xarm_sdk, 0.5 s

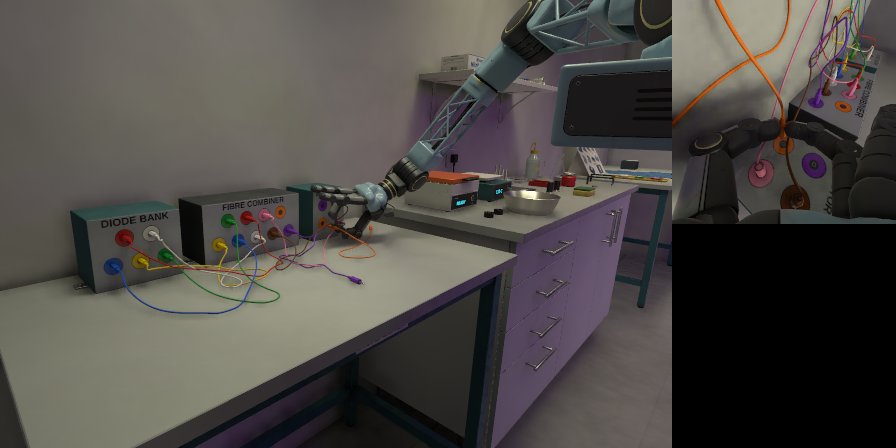R 792 -154 49, 44 73 -53, 7 56 83, 4, tips 0 -16 159, 30 122 159, 0 11 161, -30 122 159. Camera 68 702 330, 62 -74 -24, -76 -65 2
arm.set_servo_cartesian([791.8, -154.1, 49.3, 122.6, 11.5, 156.0])
arm.set_gripper_position(23)
arm.move_thumb(0.0, -16.4, 158.6)
arm.move_index(30.3, 122.4, 159.1)
arm.move_middle(0.0, 11.1, 161.0)
arm.move_ring(-30.3, 122.4, 159.0)

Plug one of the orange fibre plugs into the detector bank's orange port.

arm.set_servo_cartesian([806.5, -155.3, 52.2, 122.6, 11.5, 155.9])
arm.set_gripper_position(0)
arm.move_thumb(0.0, -4.3, 151.3)
arm.move_index(30.3, 126.9, 154.5)
arm.move_middle(0.0, -7.8, 149.0)
arm.move_ring(-30.3, 127.0, 154.4)
